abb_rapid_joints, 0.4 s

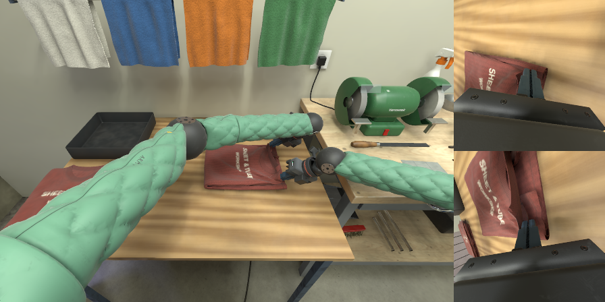R joints 56 64 -78 120 70 -41 61, 684 -216 818, 34 55 -76, 1 -82 -58, 2. L joints 77 -10 -97 56 49 -102 61, 887 -214 819, 34 54 -77, 0 -82 -58, 2. Torso joints 666. Base. Head 0 41. Camera 148 -7 1433, 75 0 -66, 0 -100 -1
T_ROB_R: MoveAbsJ [56.4,63.9,-77.9,119.8,69.6,-41.2,60.8], vmax, fine, tool0;
T_ROB_R: g_MoveTo 2.3;
T_ROB_L: MoveAbsJ [76.6,-9.8,-96.8,55.5,48.6,-101.9,60.7], vmax, fine, tool0;
T_ROB_L: g_MoveTo 2.1;
Set_torso [666.1];
Set_base [0.0,0.0,0.0];
Set_head [0.1,41.0];

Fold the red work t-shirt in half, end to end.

T_ROB_R: MoveAbsJ [55.8,64.8,-77.9,120.6,69.2,-40.8,60.9], vmax, fine, tool0;
T_ROB_R: g_MoveTo 0.9;
T_ROB_L: MoveAbsJ [76.9,-10.7,-97.7,54.1,49.4,-101.1,60.6], vmax, fine, tool0;
T_ROB_L: g_MoveTo 0.0;
Set_head [0.3,41.1];
